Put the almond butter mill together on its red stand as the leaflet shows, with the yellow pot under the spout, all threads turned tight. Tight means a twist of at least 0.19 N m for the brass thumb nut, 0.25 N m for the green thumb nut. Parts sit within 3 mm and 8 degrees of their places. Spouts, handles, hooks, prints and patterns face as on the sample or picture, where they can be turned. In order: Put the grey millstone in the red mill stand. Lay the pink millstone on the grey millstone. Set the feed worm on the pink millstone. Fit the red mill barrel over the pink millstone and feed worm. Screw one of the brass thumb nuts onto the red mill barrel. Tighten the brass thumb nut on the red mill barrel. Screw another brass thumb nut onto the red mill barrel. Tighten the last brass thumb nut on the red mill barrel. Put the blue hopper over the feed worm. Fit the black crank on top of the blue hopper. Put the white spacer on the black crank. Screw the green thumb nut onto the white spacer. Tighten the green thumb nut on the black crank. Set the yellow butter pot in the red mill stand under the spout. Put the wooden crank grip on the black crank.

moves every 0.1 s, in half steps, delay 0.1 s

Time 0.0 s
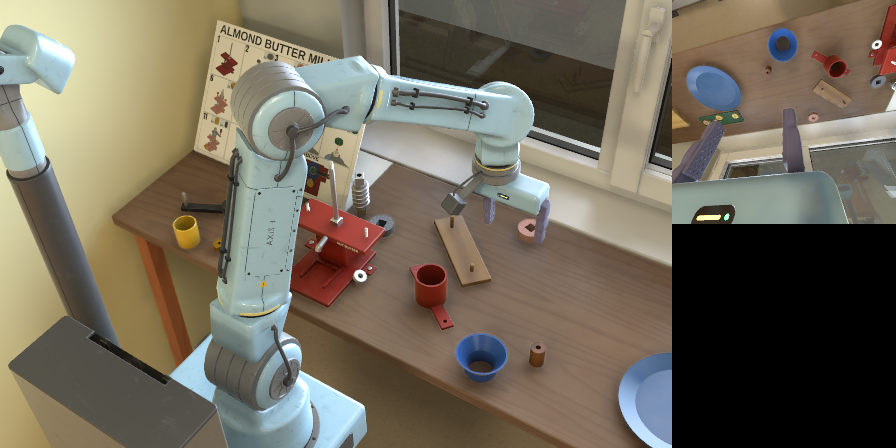C543 R546731496499600500418500558072e474653469

hold
R497510512498504501500
R490524533495510504500
R485540558494518505500
R481552576492524506500
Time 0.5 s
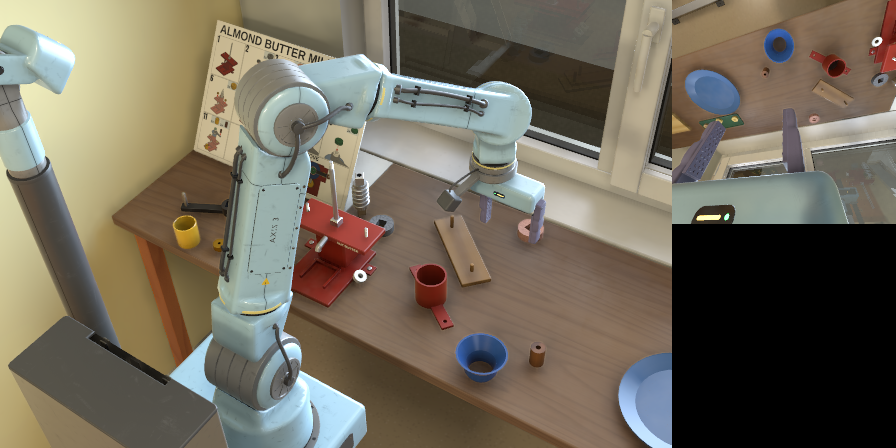C543 R545734501498600497422500562072e475654471

R480558582492528509500
R478560586490528510500
R477560587490528510500
R478560586493528511500
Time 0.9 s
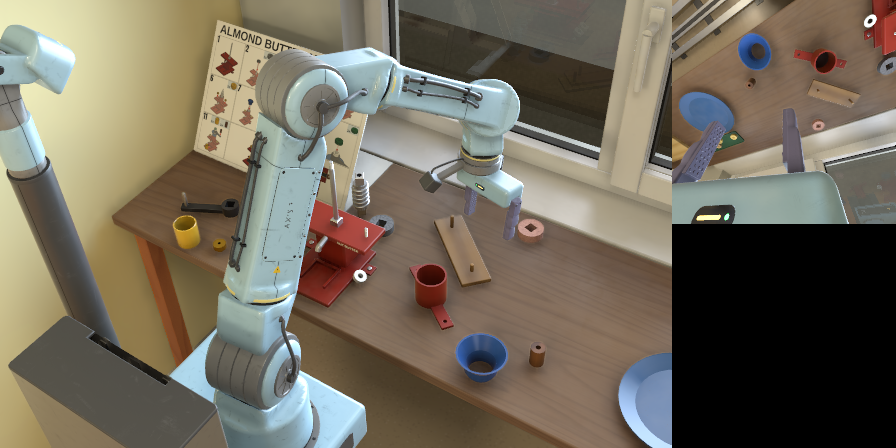C543 R541747519490599491436500577072e480659486

R478562586493528511500
R480560585493528511500
R478560586496528511500
R480560585496528511500
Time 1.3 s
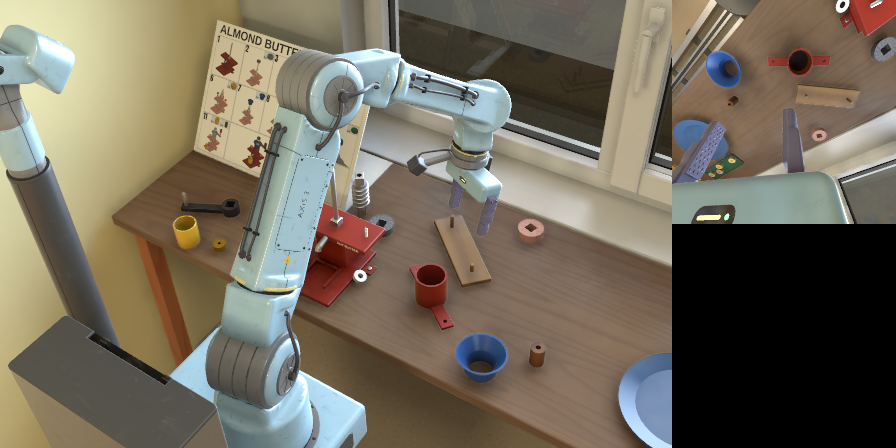C543 R536760538480597489454500589072e485670503

R480560582496528514500
R480560585497528512500
R480560585497528512500
R477560584497528512500e513570559
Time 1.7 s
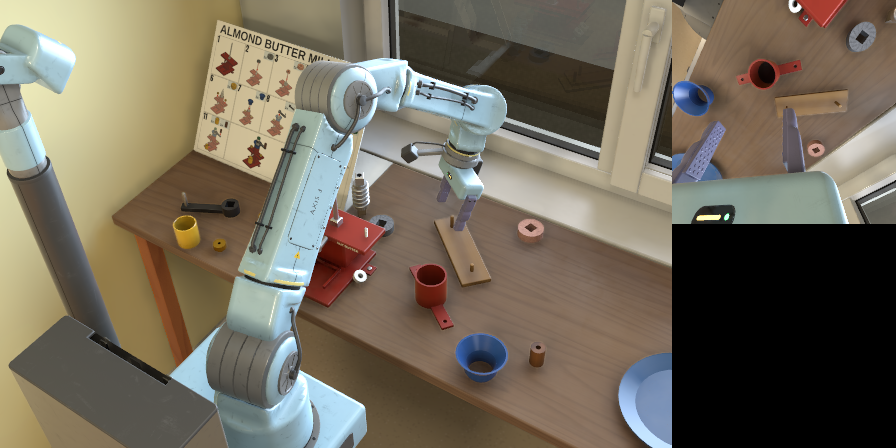C543 R532773556469595491474500597072e489683517

R480562585498528514500e512574554
R479560583500528513500
R474560579500528513500
R467558577501530514500
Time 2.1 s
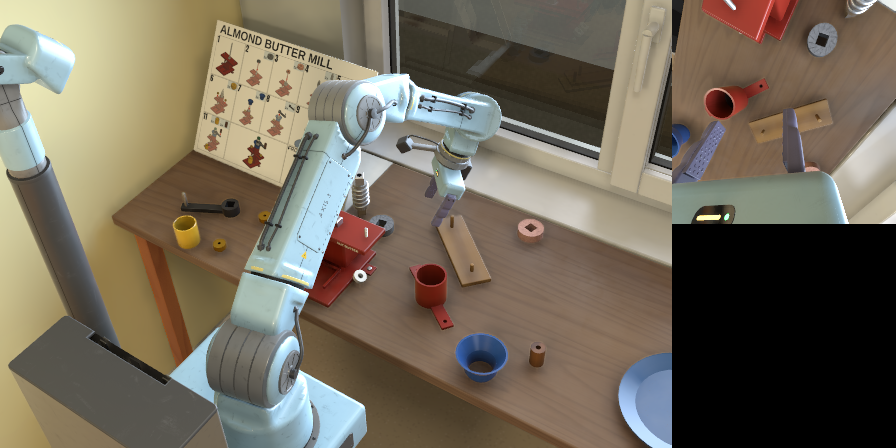C543 R527787574459591497495501600072e492699529

R459558571503530513500
R450556562503530513500
R439554555503530513500
R436552548504528512500
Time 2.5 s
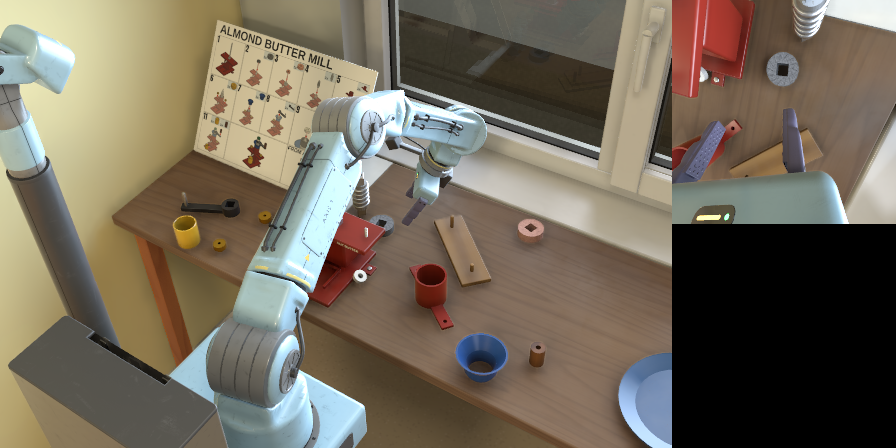C543 R517800589450586508518501598072e492712536

R442542536506524511500
R453528522503518508500
R473514511501510504500
R490506503501504502500
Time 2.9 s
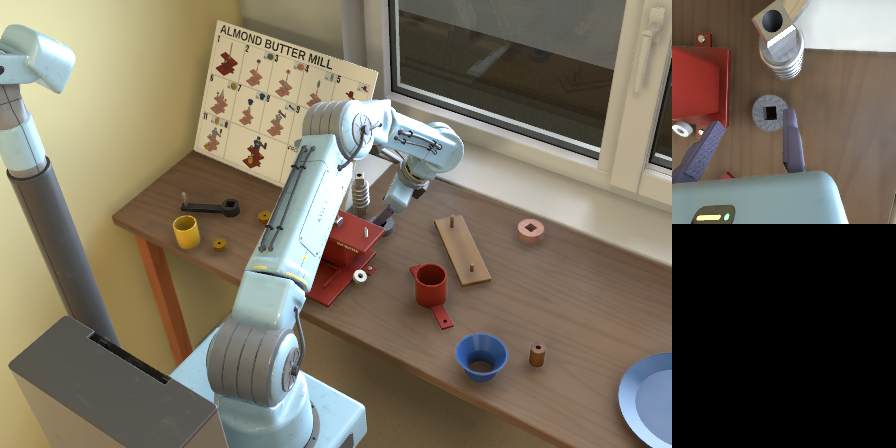C543 R505808596446582518533500594072e488716540

R500502500
R500498500
hold
hold
R501516504
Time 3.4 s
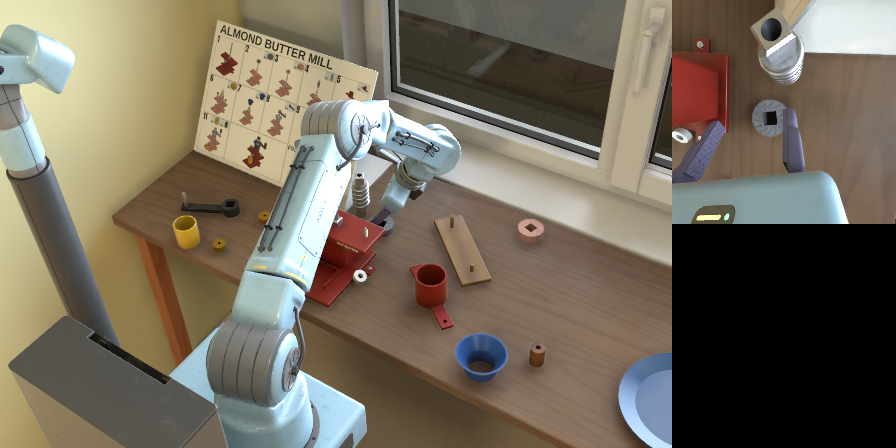C543 R505808597446582519534500594072e487716540

R503534508
R502544506e503538513
R500542500
R498534497
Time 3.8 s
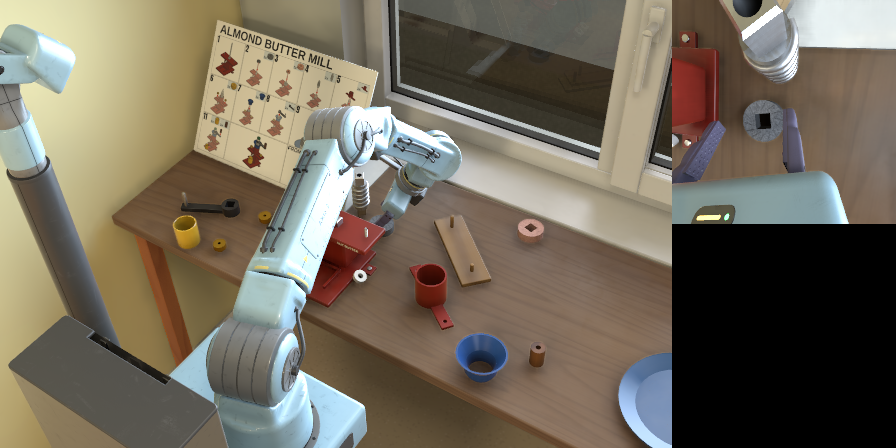C543 R505814598446582519534500594072e488722542

R499522496
R499510496
hold
hold
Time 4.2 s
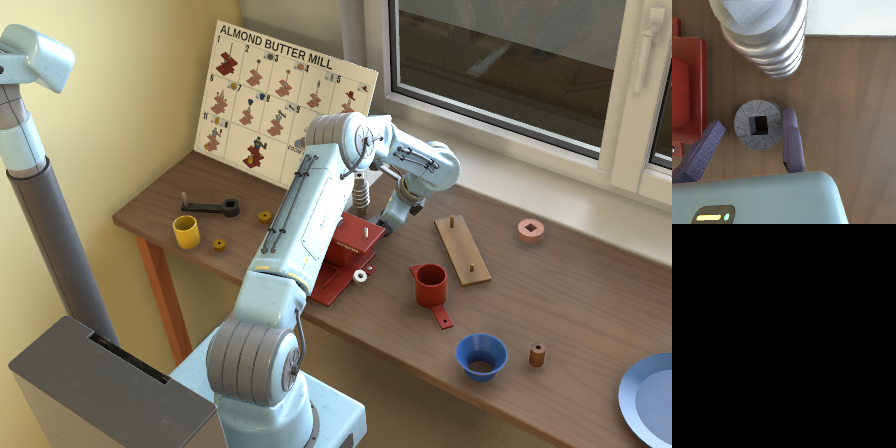C543 R505820597446582519534500594072e488725543

R500500500500500500460
R500500500500500500460
R500500500500500500460
R500500500500500500460
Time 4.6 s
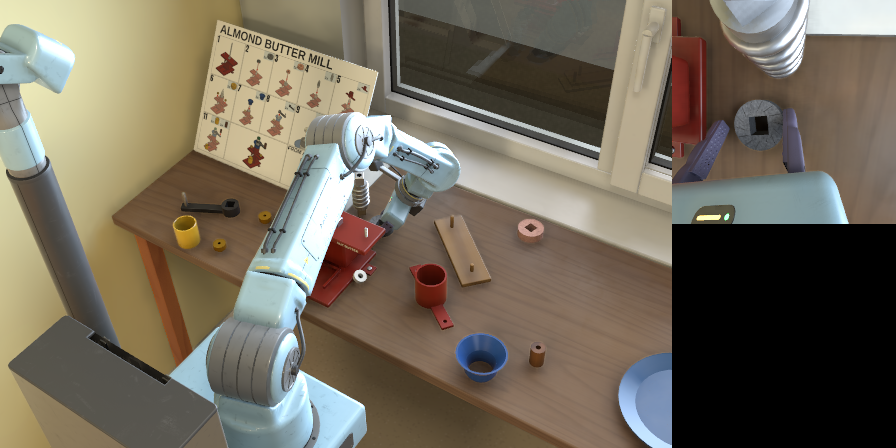C543 R505820597446582519534500594061e488725543

R500500500500500500490
R500500500500500500490
R500500500500500500490
hold
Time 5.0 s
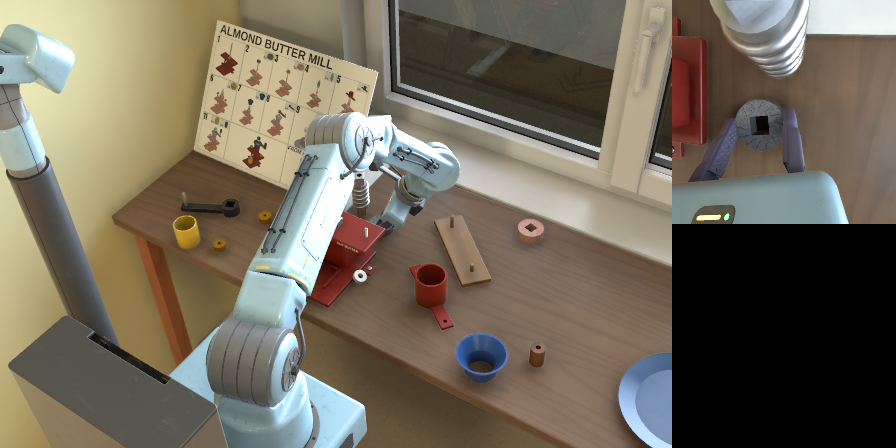C543 R505820597446582519534500594051e488725543

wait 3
R500478500
R500452500
R496432495500502500500
R491422492
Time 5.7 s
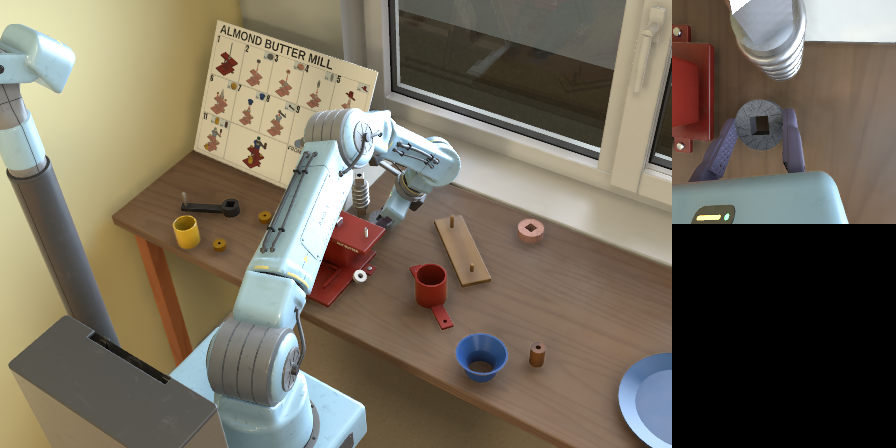C543 R505815597446582520534500594051e488721542

R489412489498504501500
R487406487498506501500
R486402486500504500500
R484402487500504500500e468432469
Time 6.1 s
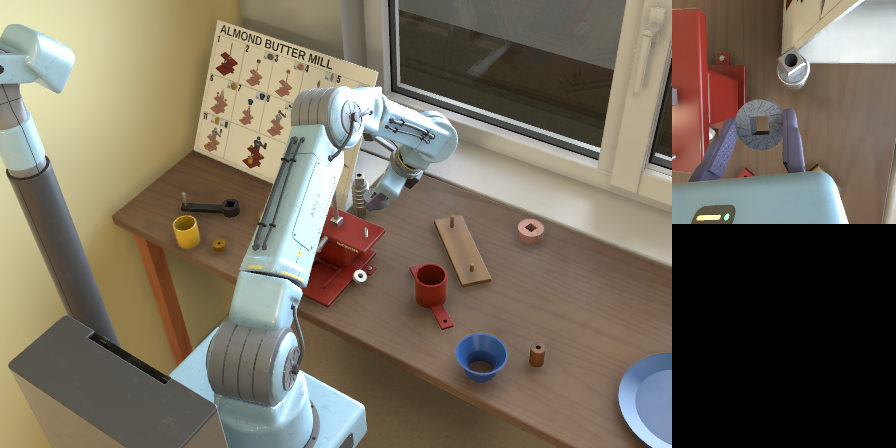C543 R503796595447582521537501593051e483706537

R483402485500506500500
R483402485500506500500
R486400486500504500500
R486404486500504500500
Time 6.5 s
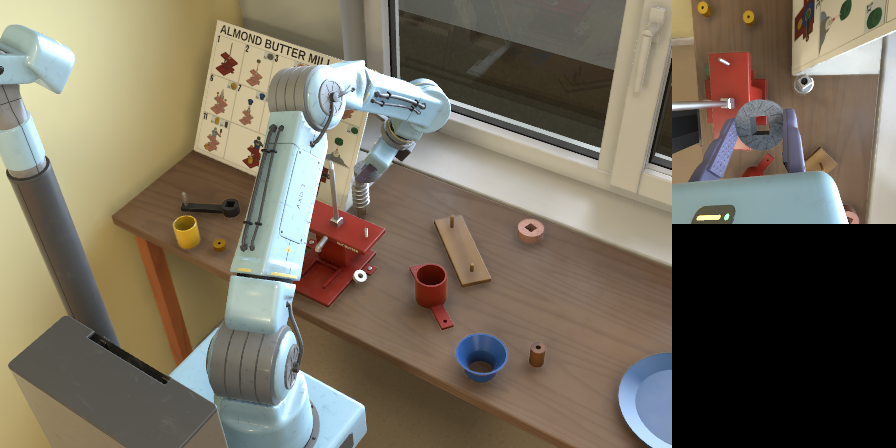C543 R499774591448582524541500591051e477690529

R480406480498506501500
R472414474498506501500
R458444459500506500500
R446476448500508500500
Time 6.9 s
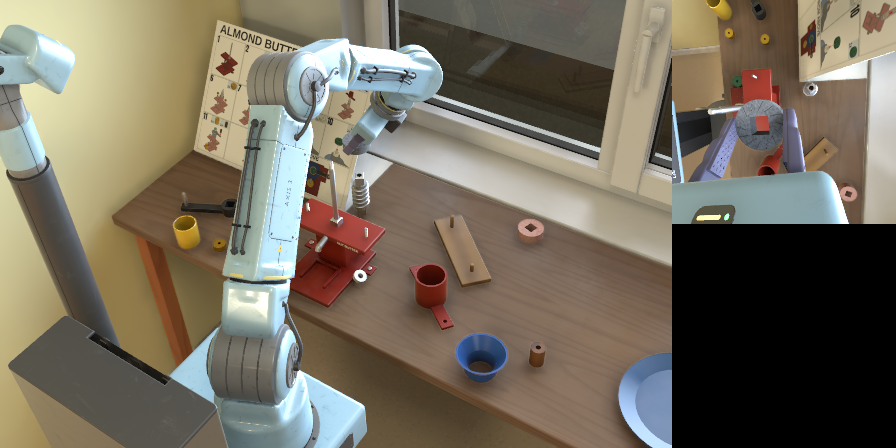C543 R495754587449582525545500589051e471678519

R451498454
R465512469500502500500
R483512485
hold
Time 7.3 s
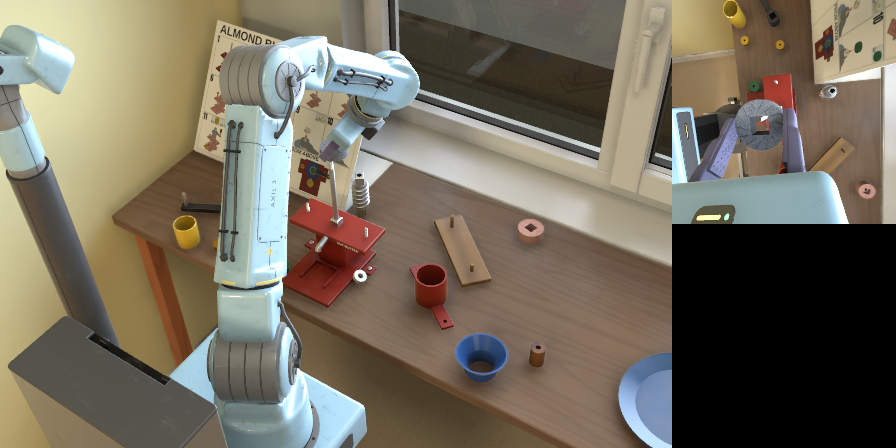C543 R485752578450582528549500587051e464669510

hold
hold
R500518497e496508511
R499540496
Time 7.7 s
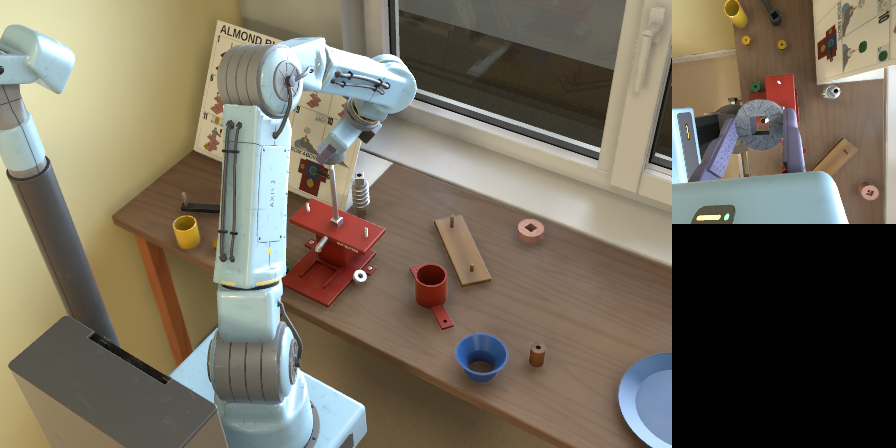C543 R484752577450582528549500587051e464669510

R499556498498500501500
R499560498
R502564499
R500564500
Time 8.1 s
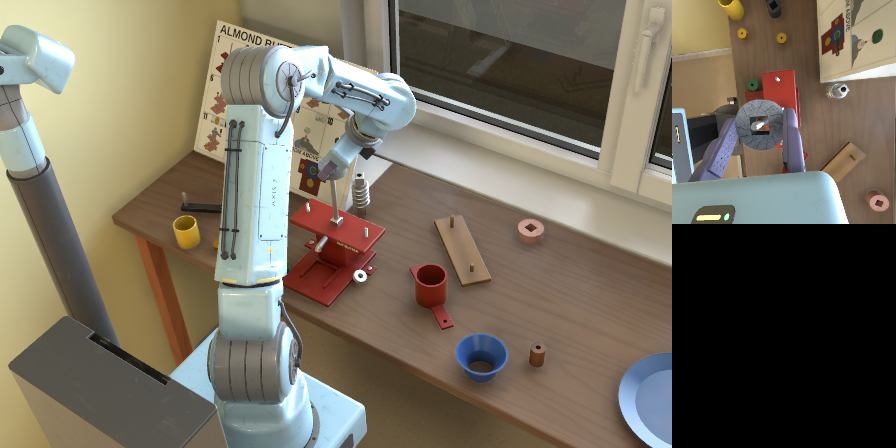C543 R484763577450582527548501588051e464673515

R500564500
R499564498
R500564500
R500562500
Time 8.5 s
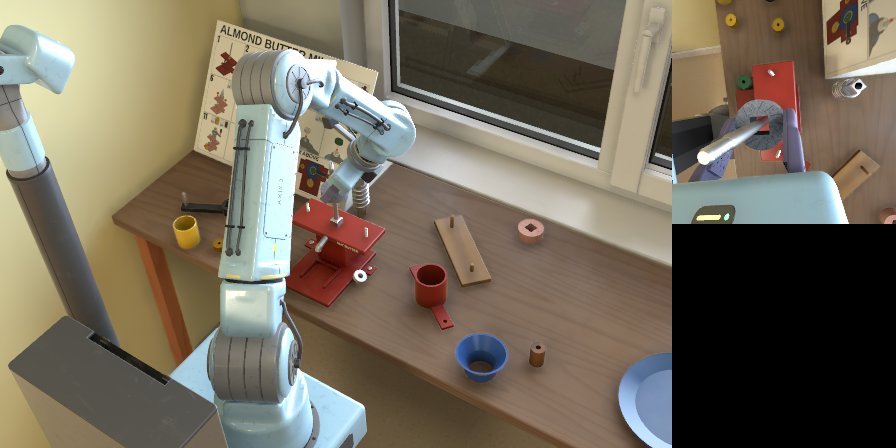C543 R484778577450582527548501588051e467680522

R500552500
R500538500
R502522499
hold
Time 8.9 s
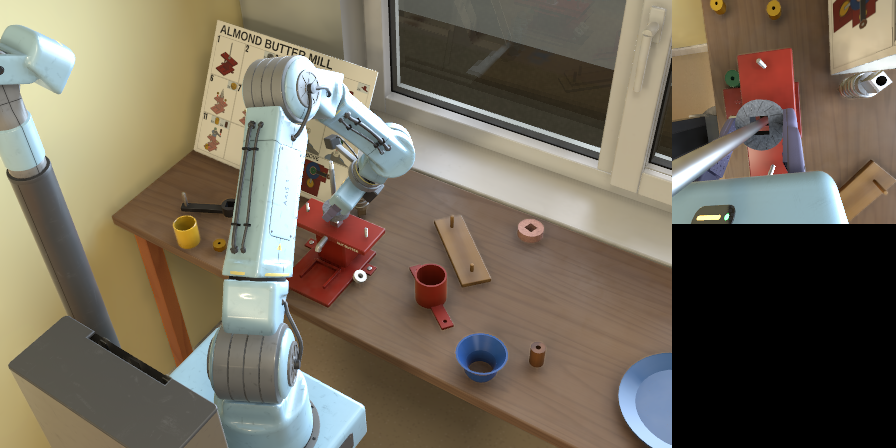C543 R484789577450582527548501588051e469686527

hold
hold
R497506500
R496514498500502500500e492508509
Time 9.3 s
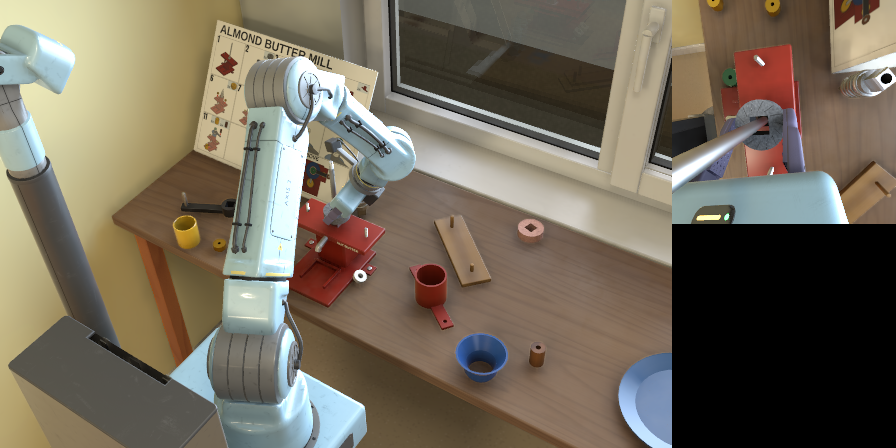C543 R484790577450582527548501588051e469686527

R496518498
R497516500
R500516500
R500514500
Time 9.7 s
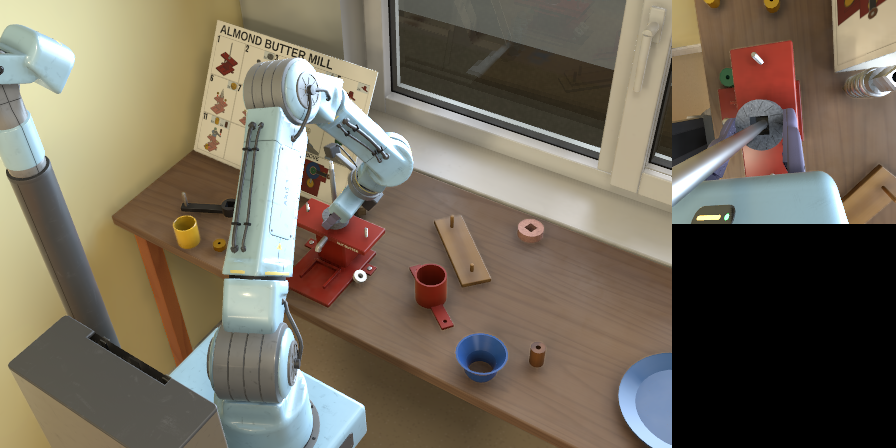C543 R483793576450582528549501587051e468688529

R500508500
hold
hold
R500502500500500500513
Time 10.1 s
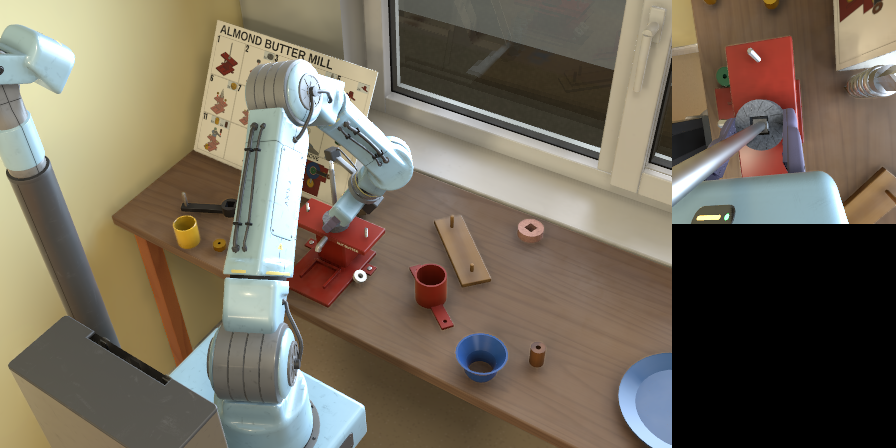C543 R483795576450582528549501587051e469689530

hold
hold
hold
hold
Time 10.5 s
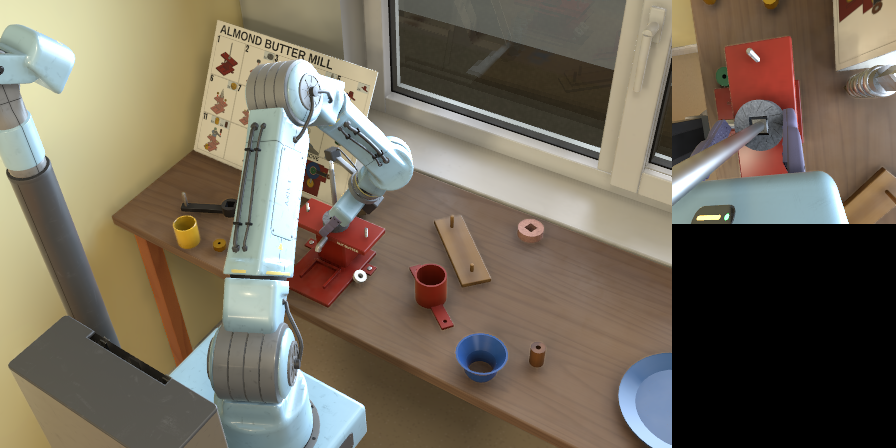C543 R483795576450582528549500587064e469690530

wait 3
R512482496
R531464494500502500500
R559454494501508502500
R580458501501516502500
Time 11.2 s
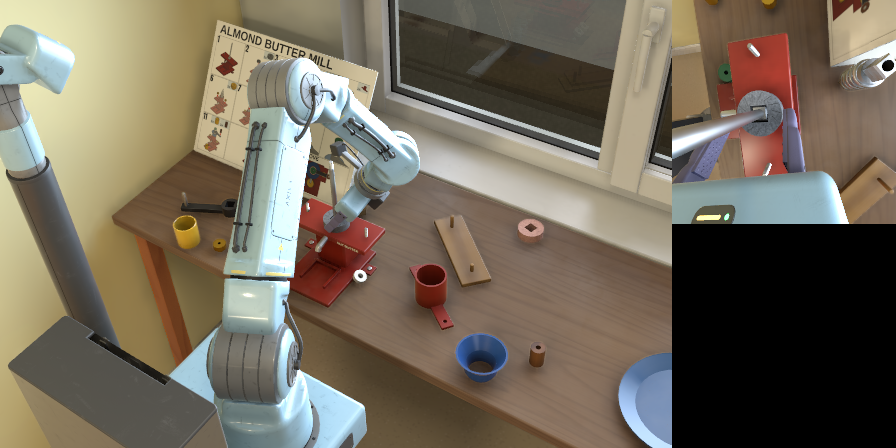C543 R488790575450582529550500586064e470687528

R596474506502522503500
R603492511504524505500
R604514512504526505500
R600524510502526503500
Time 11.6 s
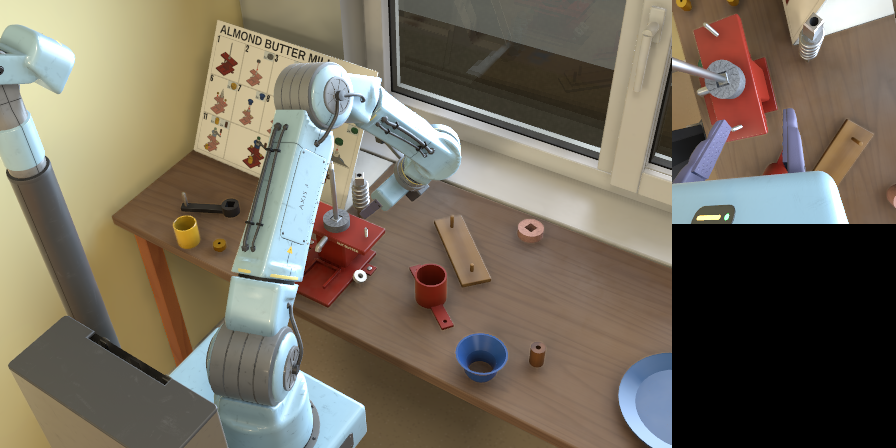C543 R509786577453580538564501577064e480688526

R601530509502526503500
R599532509505524503500
R601532509505526503500e556556509
R601532509504526502507
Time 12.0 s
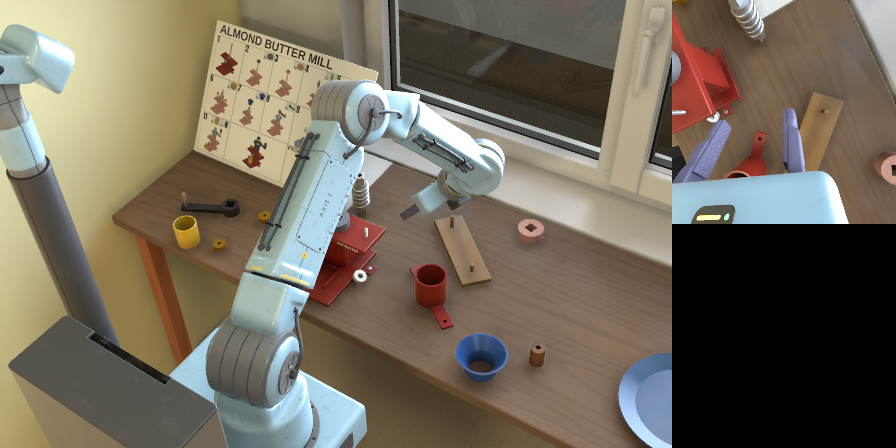C543 R531793579459578548577501564064e494698528

R600532510504526502500
R600530510507526502500
R599532509506526501500
R599532509504526502500
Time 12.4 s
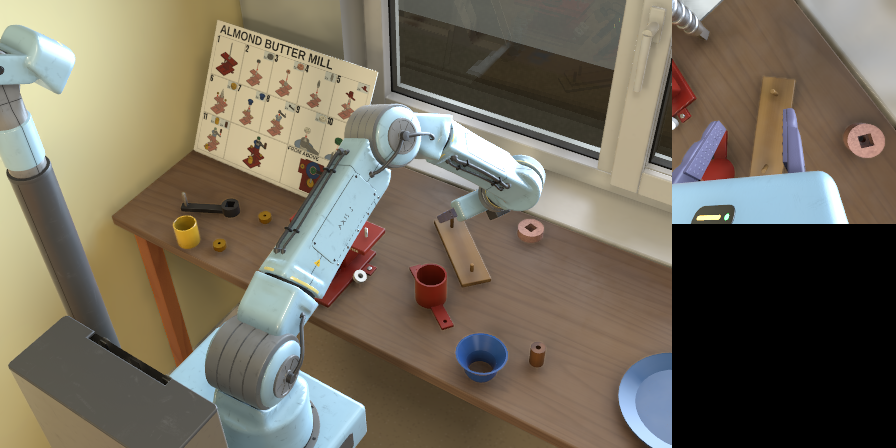C543 R553800581468575558588501548071e506711528

R600532508504526502500
R600530508506526501500
R594528510507524499500
R590528508506524501500
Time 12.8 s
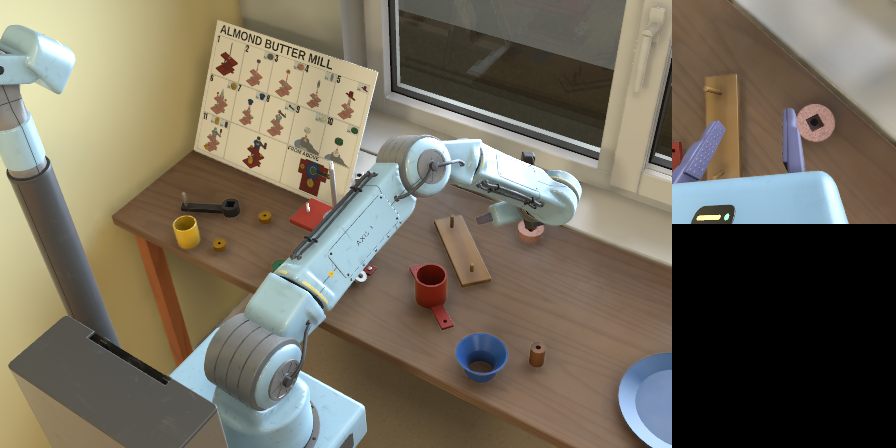C543 R575806582479573565595501530071e518725526

R571524506503520500500
R551516506504514499500
R525506506
hold
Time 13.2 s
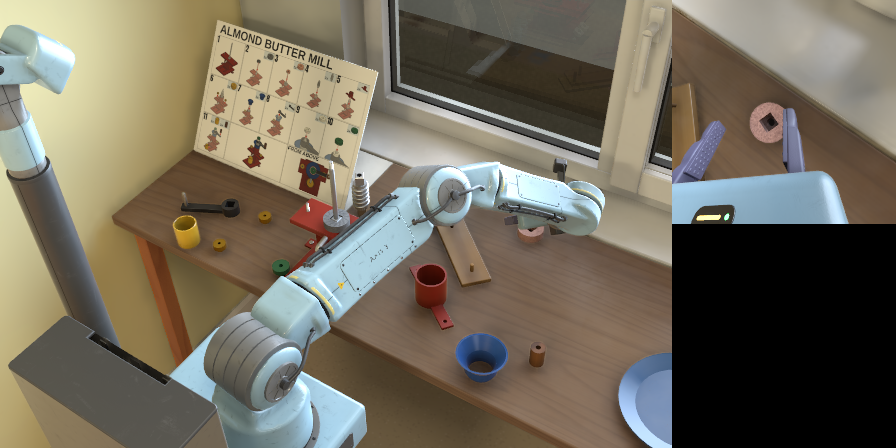C543 R588811583487571569598500518071e526738522

R498500501
hold
R500504500
R500520500
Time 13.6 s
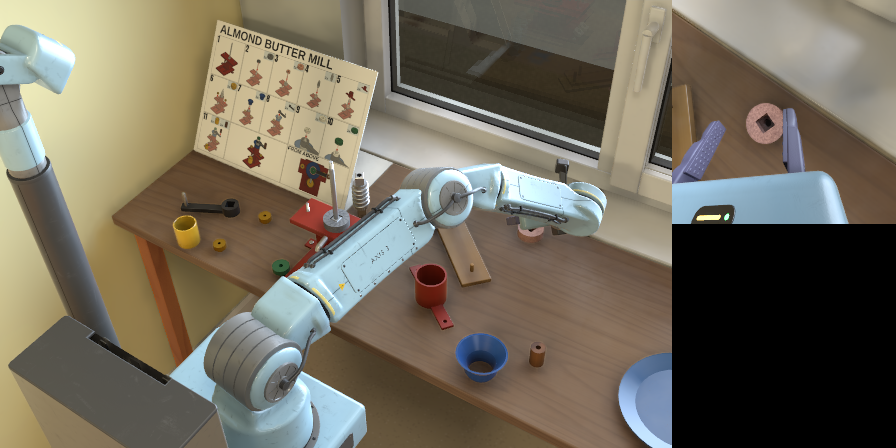C543 R589811583487571569598500518071e527739521

R498538501
R496540501
R494530499500502500500
R496518498
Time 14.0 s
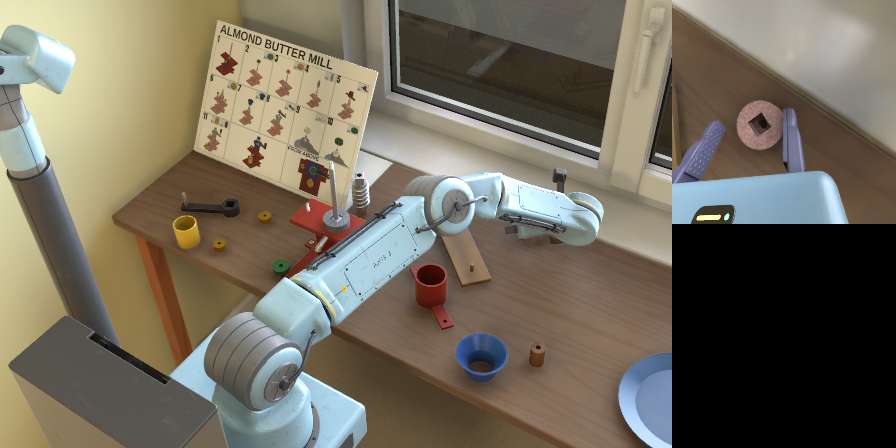C543 R588818584487571569598500518071e527743521

hold
hold
R500500500500500500460
R500500500500500500460
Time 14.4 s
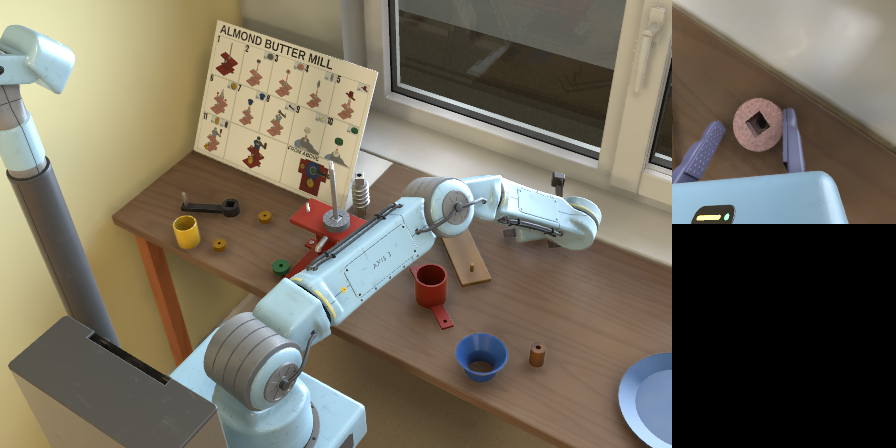C543 R588820583488571569599500517071e527744522

R500500500500500500460
R500500500500500500460
R500500500500500500490
R500500500500500500490
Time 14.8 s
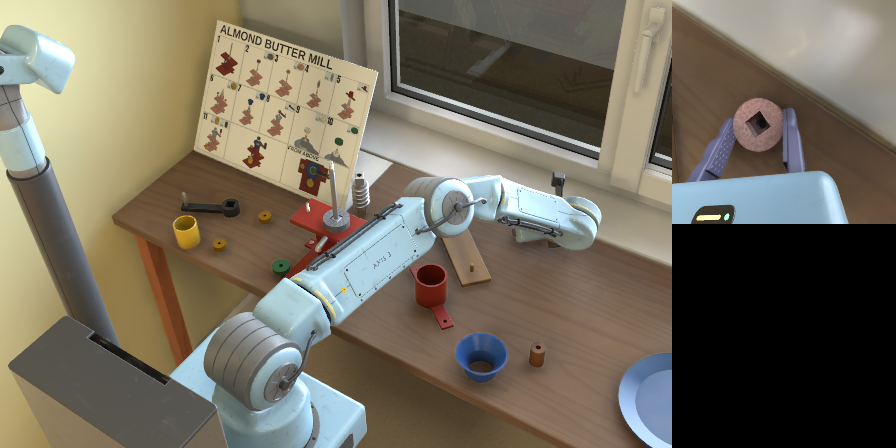C543 R588820583488571569599500517052e527744522

R500500500500500500490
hold
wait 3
R500474500e492484506
R494450499500498500500
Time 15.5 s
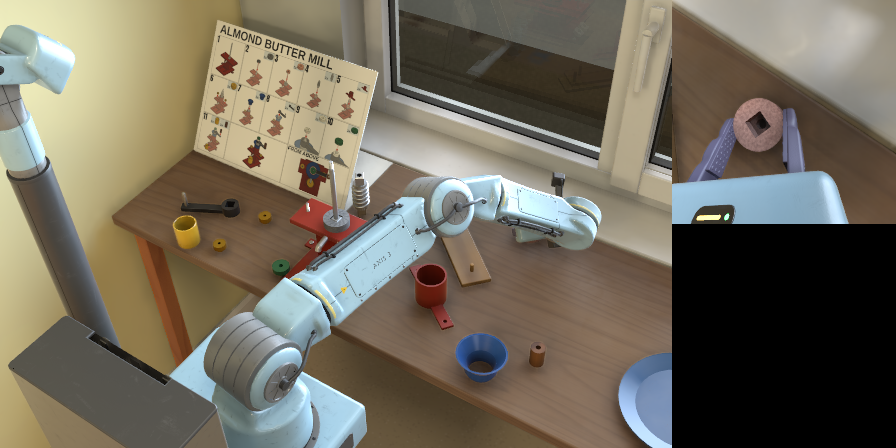C543 R588820583488571569599500517052e527744522

R469434499500496500500
R445436495500496500500
R425436493498494501500
R417434492498492501500
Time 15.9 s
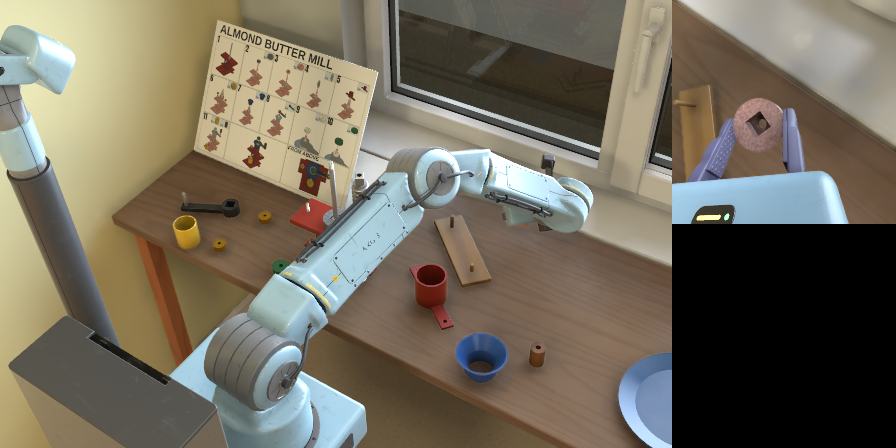C543 R579806583486571569598500519052e521730524

R413434493500490500500
R411434491500490500500e435412505
R413434493498492501500
R411434494498492501500
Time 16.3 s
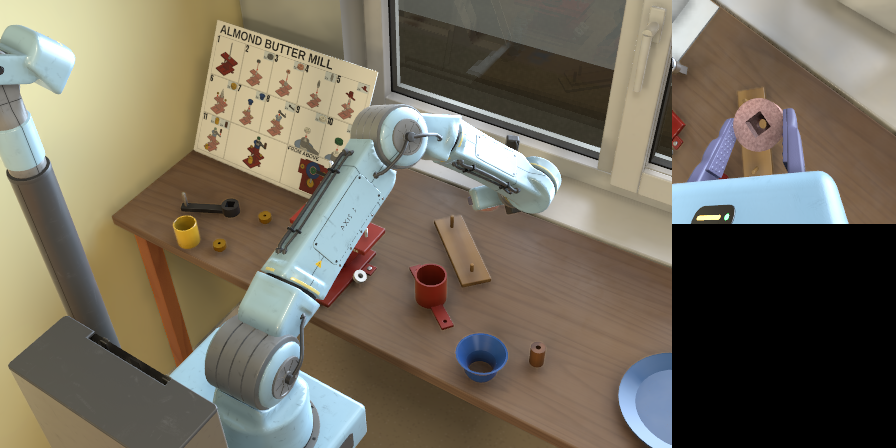C543 R561791581482571568597500526052e508709526

R414434491500492500500
R414434491500492500500
R413434493498490501500
R413434493498490501500
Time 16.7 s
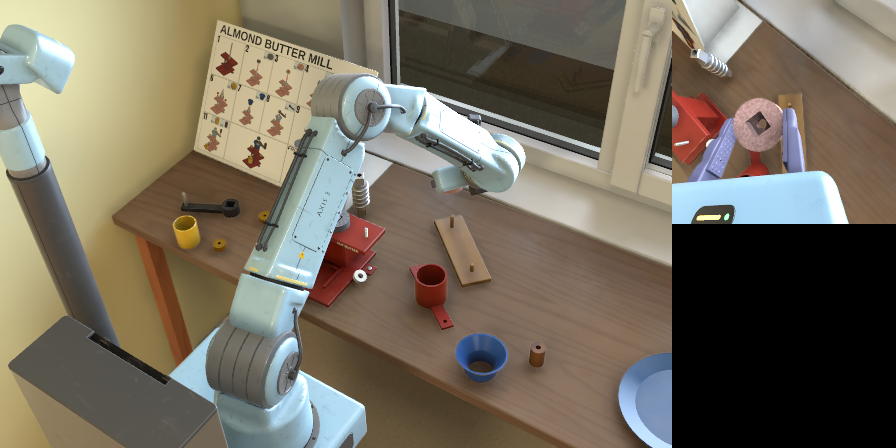C543 R542777579478571567595500531052e494692523

R413434493500492500500
R413434493500492500500
R414434491498492501500
R414436491498492501500
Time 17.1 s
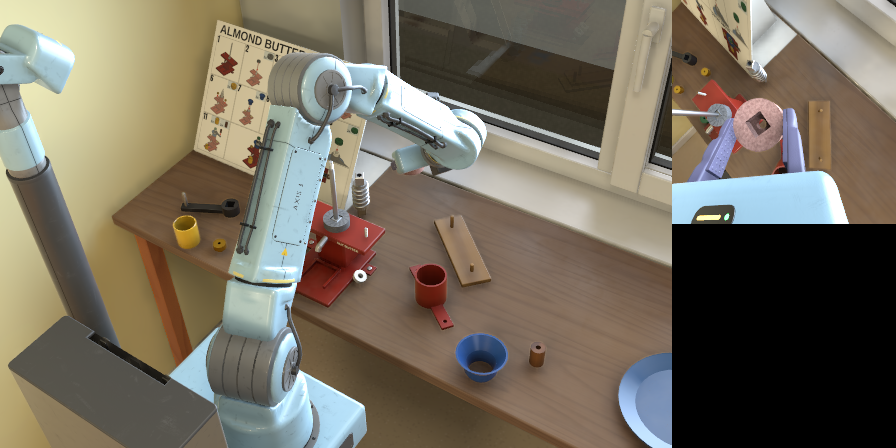C543 R523762578474571565593500537052e480677515

R410442492500492500500
R404452492500490500500
R401474491500490500500
R403494490500492500500e452476469
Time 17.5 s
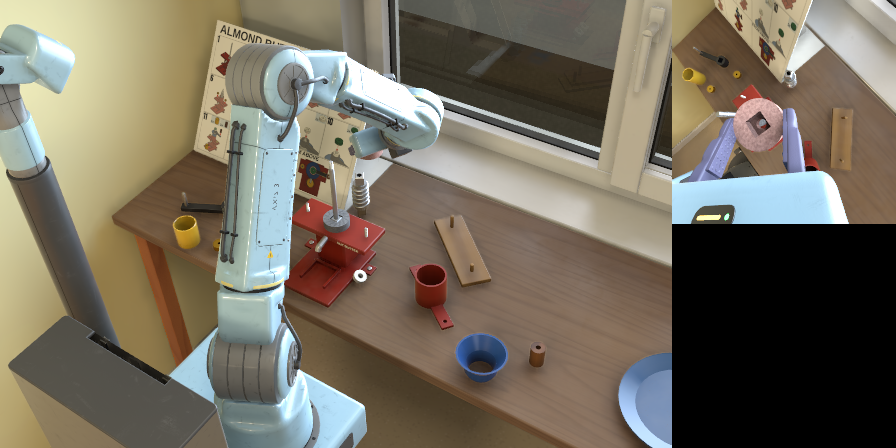C543 R502751576470571563590500543052e468666504

R421508494500494500500
R445512495500494500500
R473508495
hold
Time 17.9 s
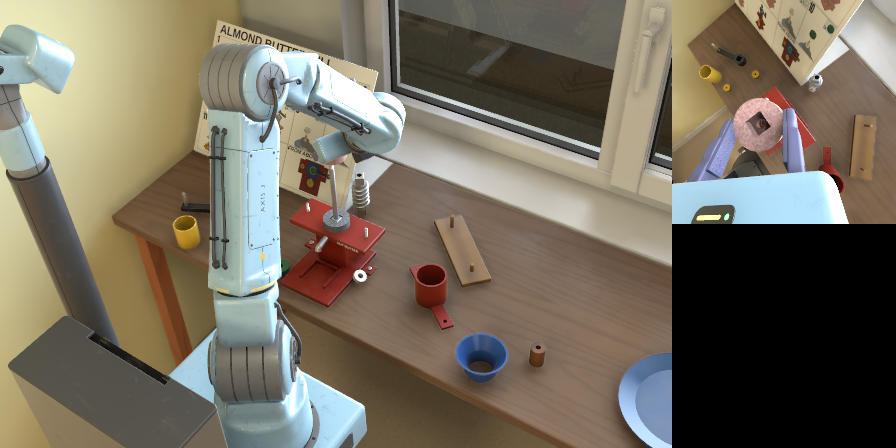C543 R487752574467571562588500547052e460662500

hold
hold
R500512500
R498524501
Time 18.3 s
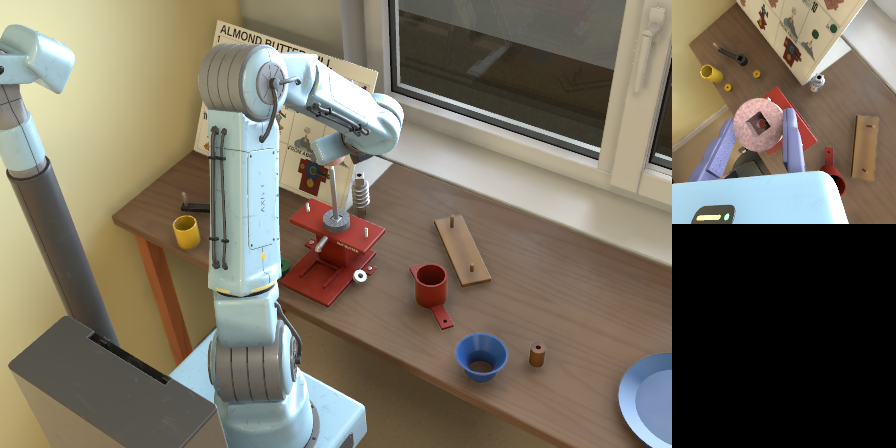C543 R487753574467571562588500547052e460662499

R500526503
R500520500
R502520499
R500522500
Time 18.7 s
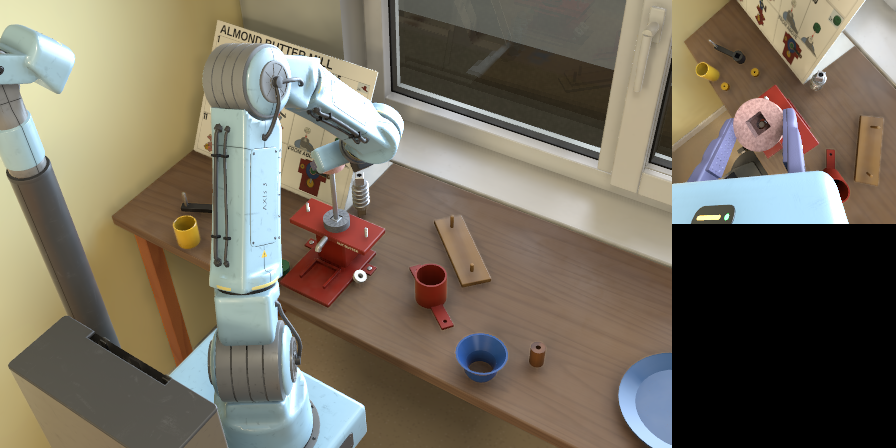C543 R487758574467571562588500547052e461664503

R500528500500500503500
R500540500
R500558500500500500500
R500570500
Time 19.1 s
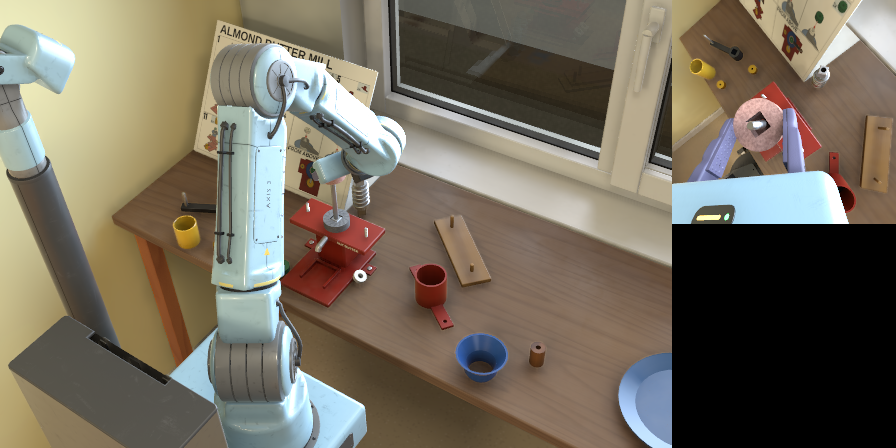C543 R487765574466571562588501547052e462667507

R500576500
R500576500
R499572498e508548549
R499566498
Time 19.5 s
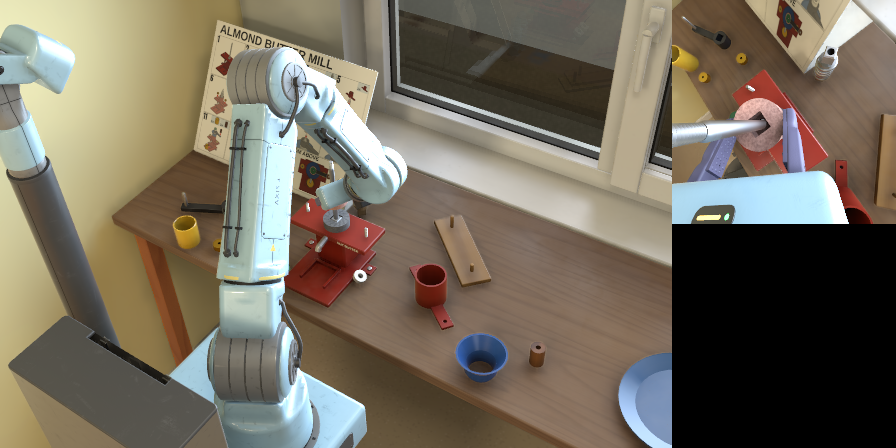C543 R487782574466571562588500547052e465676518

R500548500
R500528500
R500512500
R500504500
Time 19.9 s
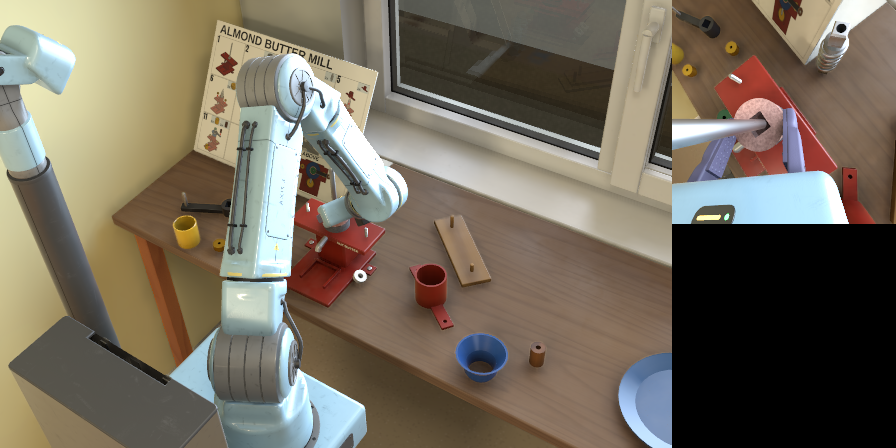C543 R487791574466571562588500547052e467684525

hold
hold
R500502500500500500512
hold
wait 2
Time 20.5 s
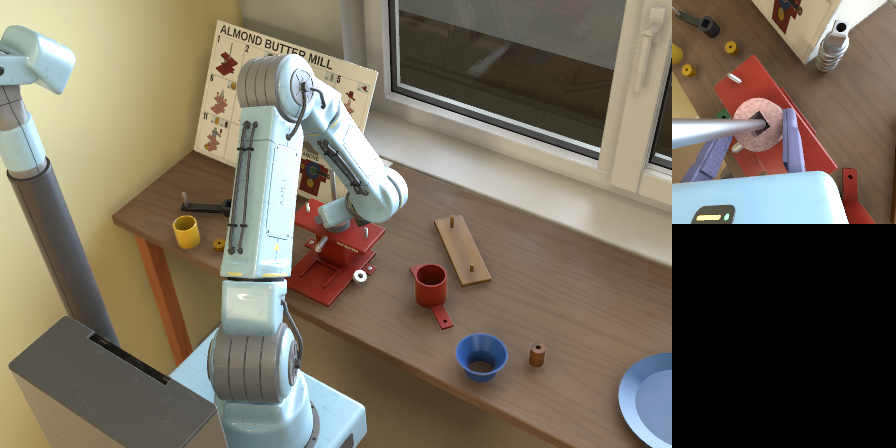C543 R487791574466571562588500547063e467684526

hold
hold
R510486490
R522472480499498498500
R545466480495484497500
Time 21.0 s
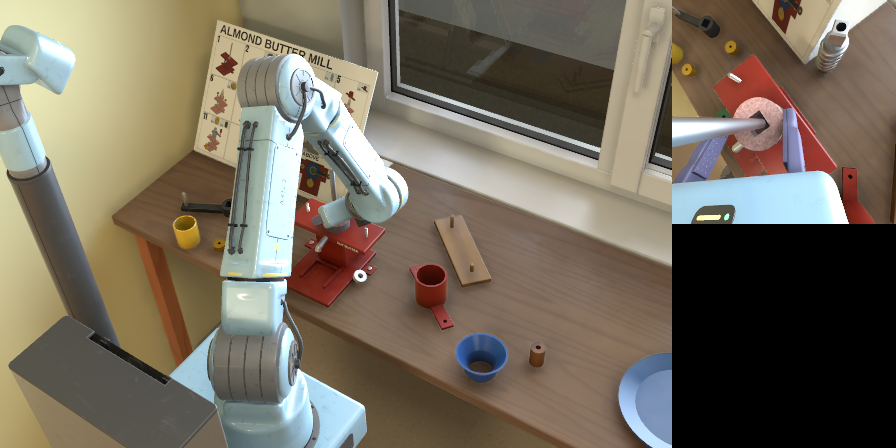C543 R487790574466571562588500547064e467683525

R562474492487468493500
R568488515482454486500
R557502537480444480478
R525510561480442478500
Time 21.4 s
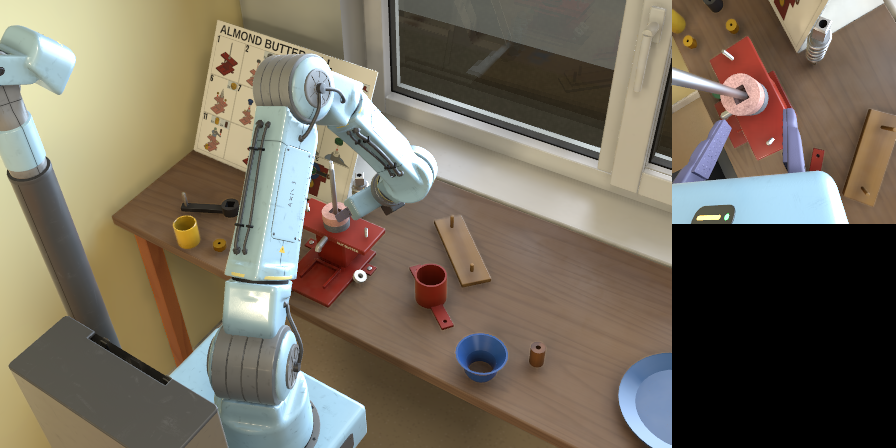C543 R499785572459577548576500565064e475682522

R494512576483442475500e479558555
R472512584486444476500e467560554
R467512584489446476500e468562550
R467510584493446475500
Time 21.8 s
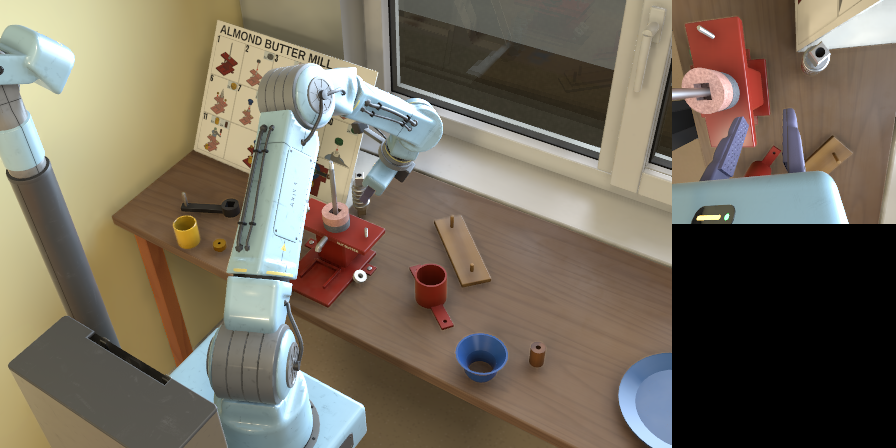C543 R500787587459589518541501591042e472694533

R469510580497450477500
R476508563500460480500
R483504544500472487500
R492500522499486493500
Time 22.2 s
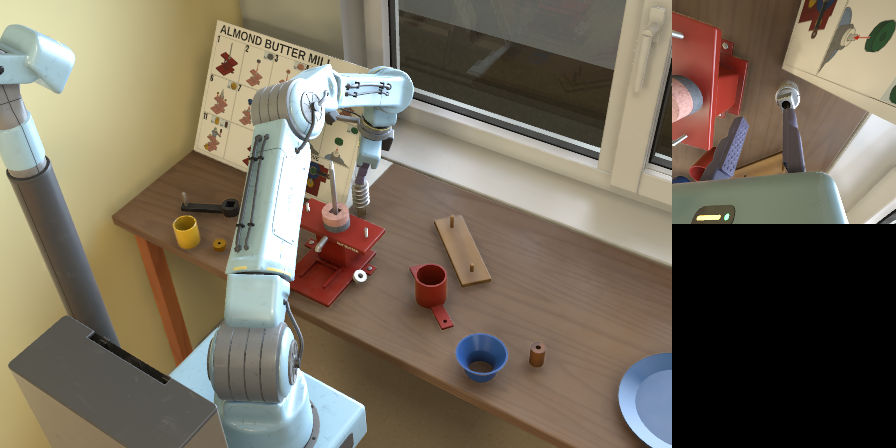C543 R494789604471596501505501600042e467707541

R498502507500496497500
hold
hold
R502522499
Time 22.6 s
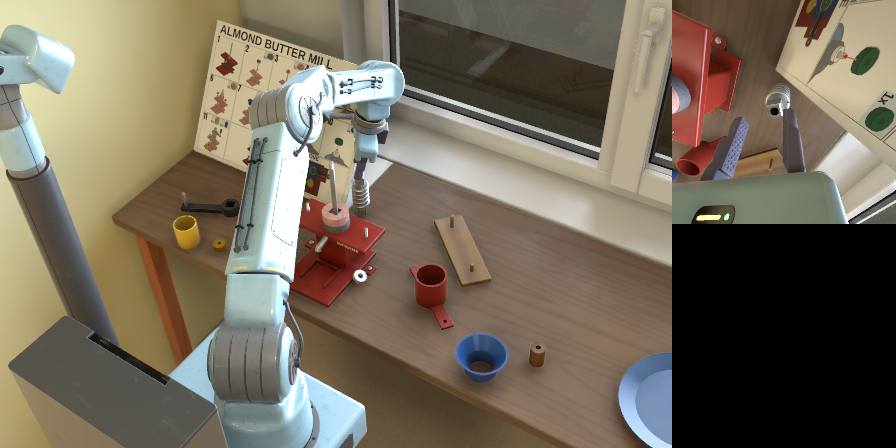C543 R493789607474597499499501600042e467710543

R502540499
R502544496
R499532493
R501516494
